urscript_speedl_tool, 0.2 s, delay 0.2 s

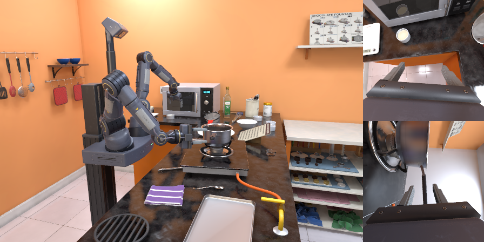R 106 380 1245, 95 7 29, 3 -99 15, 48. L -55 389 2177, 8 85 53, 87 19 -45, 98. Base. Camera 1430, 0 24 97, 100 1 0

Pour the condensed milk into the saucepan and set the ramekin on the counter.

speedl(in_tool([0.001, 0.000, 0.002, 0.00, 0.00, 0.00]), a=5) # right
rq_move(144) # right
speedl(in_tool([0.103, -0.099, 0.195, 0.25, 0.16, -0.64]), a=5) # left
rq_move(28) # left
set_base([0.000, 0.000, 0.00])
